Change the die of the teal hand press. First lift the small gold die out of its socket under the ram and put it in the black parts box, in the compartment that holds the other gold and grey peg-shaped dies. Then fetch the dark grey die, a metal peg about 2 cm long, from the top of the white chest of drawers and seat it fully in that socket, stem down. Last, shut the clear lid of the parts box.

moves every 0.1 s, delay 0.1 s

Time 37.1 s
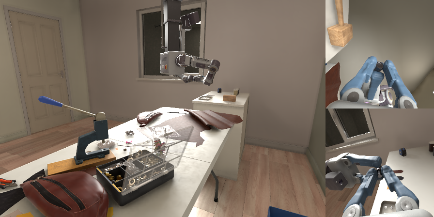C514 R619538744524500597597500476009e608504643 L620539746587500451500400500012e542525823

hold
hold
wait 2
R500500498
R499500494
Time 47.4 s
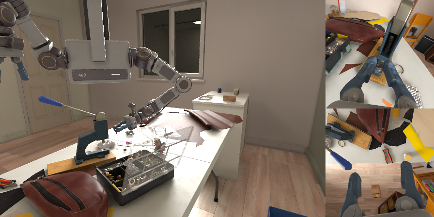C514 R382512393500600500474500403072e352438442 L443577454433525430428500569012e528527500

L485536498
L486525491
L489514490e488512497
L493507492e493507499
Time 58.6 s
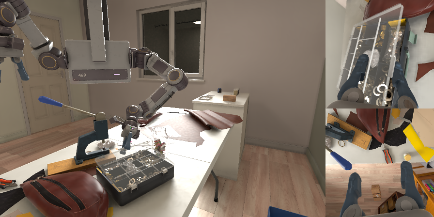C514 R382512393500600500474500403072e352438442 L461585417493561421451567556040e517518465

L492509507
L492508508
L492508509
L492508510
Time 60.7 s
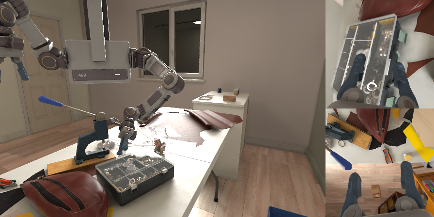C514 R382512393500600500474500403072e352438443 L458585420493561421451567556055e514520463

L506476493
L503487496
hold
hold
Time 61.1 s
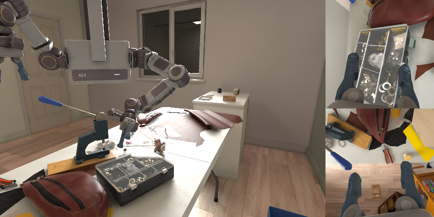C514 R382512393500600500474500403072e352438443 L460576418493561421451567556072e520514465

hold
hold
hold
hold
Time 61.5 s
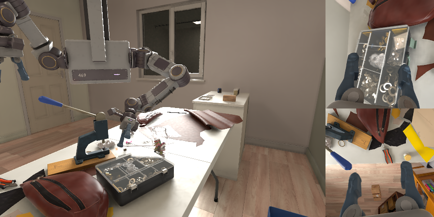C514 R382512393500600500474500403072e352438442 L460576417493561421451567556072e520513465

hold
hold
hold
hold
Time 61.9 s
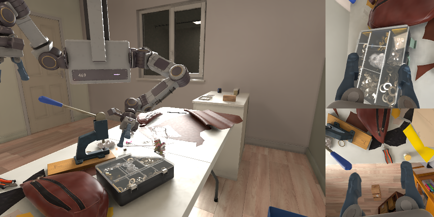C514 R382512393500600500474500403072e352438442 L460576417493561421451567556072e520513465

done
